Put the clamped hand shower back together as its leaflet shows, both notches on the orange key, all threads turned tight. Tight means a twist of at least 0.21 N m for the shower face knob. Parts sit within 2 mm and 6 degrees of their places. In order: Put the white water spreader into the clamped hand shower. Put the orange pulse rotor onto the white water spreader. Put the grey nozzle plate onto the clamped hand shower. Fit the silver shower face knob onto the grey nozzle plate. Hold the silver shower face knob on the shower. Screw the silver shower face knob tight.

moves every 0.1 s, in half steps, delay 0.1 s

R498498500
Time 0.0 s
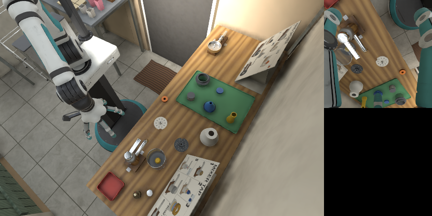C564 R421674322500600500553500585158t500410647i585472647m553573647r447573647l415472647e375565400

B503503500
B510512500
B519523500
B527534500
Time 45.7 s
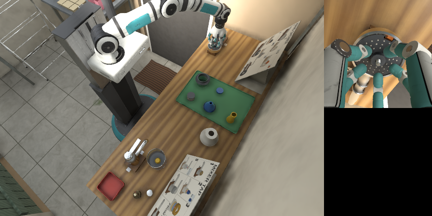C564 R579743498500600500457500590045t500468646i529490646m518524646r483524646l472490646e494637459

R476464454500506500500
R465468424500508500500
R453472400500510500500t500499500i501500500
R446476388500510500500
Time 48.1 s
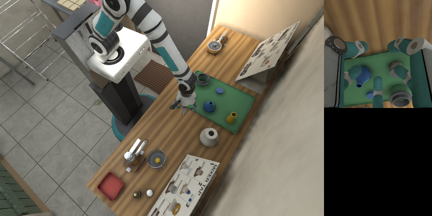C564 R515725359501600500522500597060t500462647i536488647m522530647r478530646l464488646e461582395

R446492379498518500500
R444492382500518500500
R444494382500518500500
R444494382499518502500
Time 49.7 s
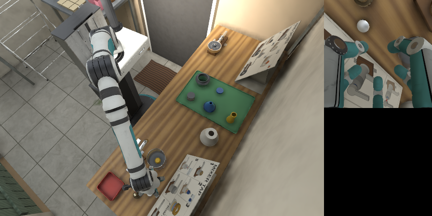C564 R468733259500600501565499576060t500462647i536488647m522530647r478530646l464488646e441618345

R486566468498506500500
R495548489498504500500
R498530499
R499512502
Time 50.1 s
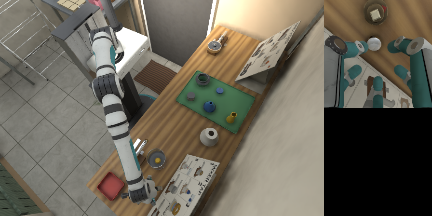C564 R465745252500600501568500574060t500462647i536488647m522530647r478530646l464488646e439635339

hold
R500498502
hold
R501498504
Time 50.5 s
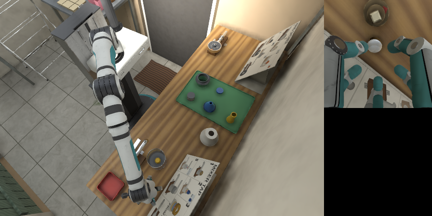C564 R464747252500600500568500574060t500462647i536488647m522530647r478530646l464488646e439636339

R501498504t500502500i498501500m499498500r501499500l501501500
R498506500t500505500i495502500m497496500r503496500l504502500
R496518499500502500500t500505500i495502500m497496500
R495538497t500505500i495502500m497496500r503496500l504501500
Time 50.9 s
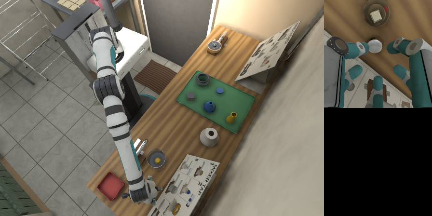C564 R464748252500600500568500574054t500465647i533489647m521528647r479529646l466489646e439637339

R495550495t500505500i496501500m497496500r503496500l504501500
R495552497t500502499i497501499m498497499r502498499l503501499
R498542499t500506498i491503497m494492497r505493497l509503497
R499526502t500501500i499500500m499500500r501499500l502501500
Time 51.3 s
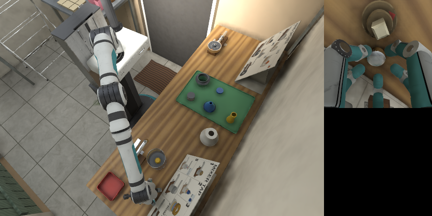C564 R464759251500600501568500573044t500470646i529491646m518524646r482525646l471490646e439647337

R499514502t500502500i497501499m498497499r502497500l502501500
Rt500498501i503499501m502503501r498502502l498499502
Rm502502501
R500496502
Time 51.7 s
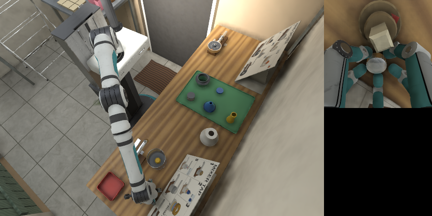C564 R463762251500600500568500573040t500472646i526492646m516522646r484523646l473491646e439651337

hold
hold
Rl499500500
R501498504
R501498506
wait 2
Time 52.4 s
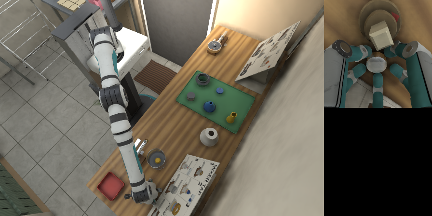C564 R464762251500600500568500573042t500471646i528491646m517524647r483523647l472491647e439651337

hold
Rt500503500i498501500m498498500r502497500l503501500
Rt500505500i496501500m497496500r503496500l505502500
Rr503496500
Rt500505500i496501500m497496500r503496500l505502500
Rt500505500i496501500m497496500r503496500l505502500
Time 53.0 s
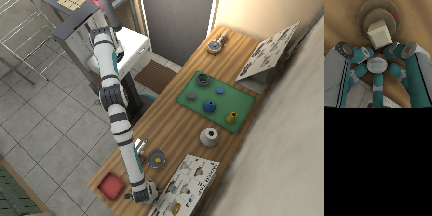C564 R464762251500600500568500573035t500475646i525492646m515521647r485520647l476492647e439651337

Ri496501500
Rt500501499i498501499m498498498r502497498l503501498
Rt500504497i494502497m495493496r505493496l507502496
Rt500508496i490503495m493490494r507490494l511504494
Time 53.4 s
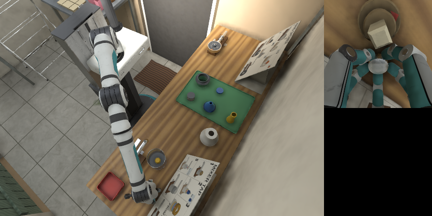C564 R464762251500600500568500573029t500478647i522493647m513518647r487518647l479493647e439651337

Rt500508496i489504494m493490494r507490494l511504494
Rt500508496m493490494l511504494
Rr507490494l511504494
hold
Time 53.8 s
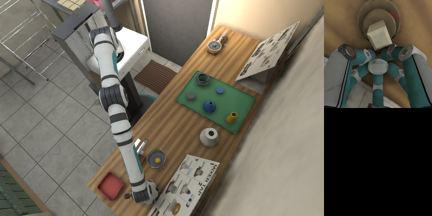C564 R464762251500600500568500573026t500479646i521493645m513517646r488517646l480493646e439651337

R499492504
R499482504
R501462504500498498500
R504436507500492498500
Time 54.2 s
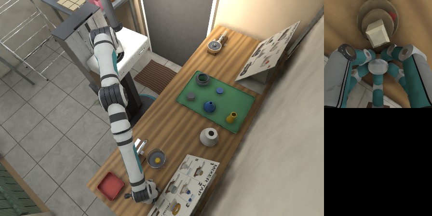C564 R464761251500600500568500573026t500479646i521493645m513517646r488517646l480493646e439649337

R507412519500486500500
R515396537500480500500
R526394557500478500500
R538404577500476502500
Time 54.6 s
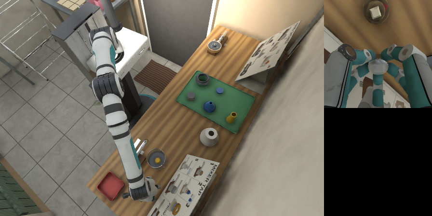C564 R466744255501600500561500579026t500479646i521493645m513517646r488517646l480493646e440631340

R545422592500474502500
R551440601500472500500
R553456608502470500500
R555466614502470500500
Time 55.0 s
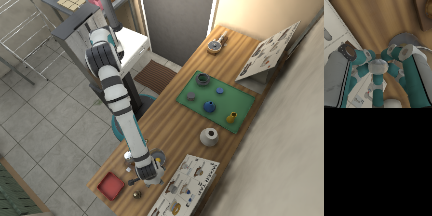C564 R475727273500600499545501589026t500479646i521493645m513517646r488517646l480493646e443607352

R555474614502470500500
R555482614502468501500
R555490616502466501500
R555494616502466500500
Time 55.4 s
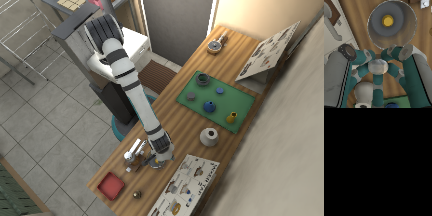C564 R488722297500600499523501597026t500479646i521493645m513517646r488517646l480493646e448594365

R555498614500466500500
R555502614500466500500
R555504616502464500500
R553504615502464500500
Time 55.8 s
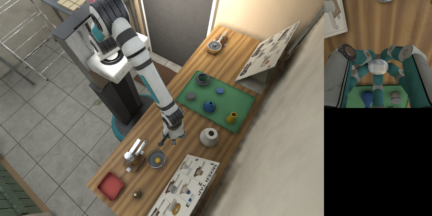C564 R500722322500600499497501600026t500479646i521493645m513517646r488517646l480493646e453587377

R551508615502464500500
R551508615501464498500
R551510615501462498500
R549510616502462500500
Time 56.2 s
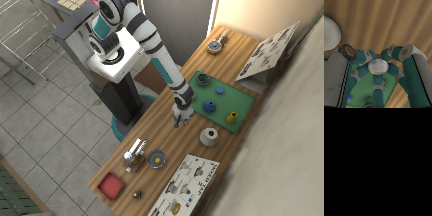C564 R512723347500600499470501596026t500479646i521493645m513517646r488517646l480493646e459584388

R549512614500464500500
R547512614500464500500
R547512616502462500500
R547512616502462500500
